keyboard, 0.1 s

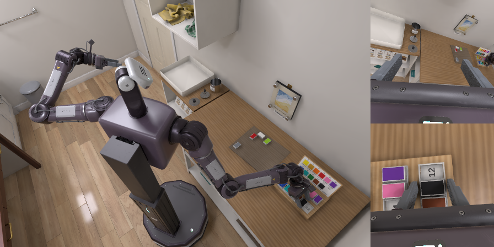R 489 1221 394, 32 83 -46, -83 0 -56, 54. L -462 718 1035, 84 48 24, 44 -36 -82, 110. Base. Camera 1260, -9 78 62, 99 11 0

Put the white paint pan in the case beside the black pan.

R> r8 s1
